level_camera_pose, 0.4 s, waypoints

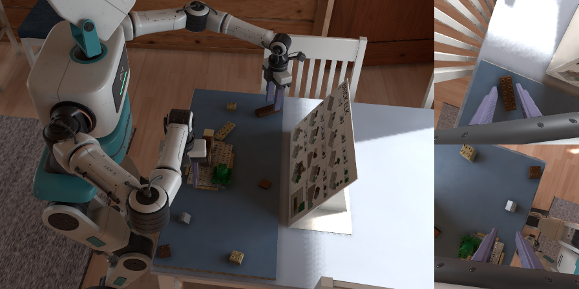R -86 1110 882, 1 100 1, -100 1 -2, 46. L 217 1171 1311, 0 100 0, 40 0 -92, 46. Base. Camera 1224, 1 73 68, 100 -1 0
R478777470501600501400501498046 L554793578500600500540500408046 B500500500

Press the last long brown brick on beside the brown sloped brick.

R466786433500600500401500485046
